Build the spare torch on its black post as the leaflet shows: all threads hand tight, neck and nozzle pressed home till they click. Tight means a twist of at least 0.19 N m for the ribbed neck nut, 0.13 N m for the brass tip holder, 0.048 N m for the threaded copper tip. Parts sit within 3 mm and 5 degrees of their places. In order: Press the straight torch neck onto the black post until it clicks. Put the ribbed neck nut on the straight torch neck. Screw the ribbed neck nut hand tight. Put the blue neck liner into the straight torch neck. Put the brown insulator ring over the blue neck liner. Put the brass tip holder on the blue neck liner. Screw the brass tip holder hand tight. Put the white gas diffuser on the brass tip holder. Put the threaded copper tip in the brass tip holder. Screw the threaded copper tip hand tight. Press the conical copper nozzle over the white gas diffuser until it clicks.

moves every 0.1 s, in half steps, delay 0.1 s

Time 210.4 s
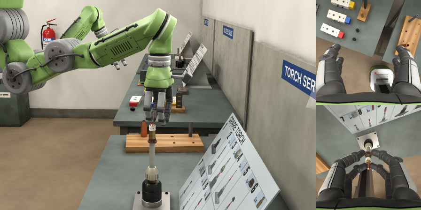C515 R502570496500600500466500406013t518486647i518514647m482510645r482489645e433529522 L453561688544589514531500405126t518574647i518426647m482426647r482574647e374553649

R488498488500602500500
R484498490500618500500e496512495
R481498493500620500500e490504498
R480498496498620501500e487500502
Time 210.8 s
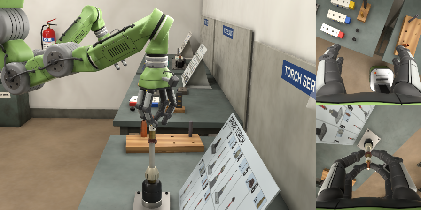C515 R500570493500600500413500451013t518486647i518514647m482510645r482490645e433532521 L453561688544589514531500405126t518574647i518426647m482426647r482574647e374553649

R479496499498620501500e488502503
R479498503500622500500e487504504
R481498507500622500500e487504506
R483498510500622500500e488504508
